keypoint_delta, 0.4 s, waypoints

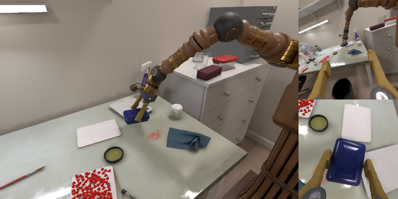R -69 417 616, -50 85 -14, -26 1 96, 89. L 441 278 166, -64 7 76, 77 6 64, 100. Camera 507, -1 49 87, 100 2 0

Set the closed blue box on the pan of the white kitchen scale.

R461502607461501548532501536 L500500500500500500500500500
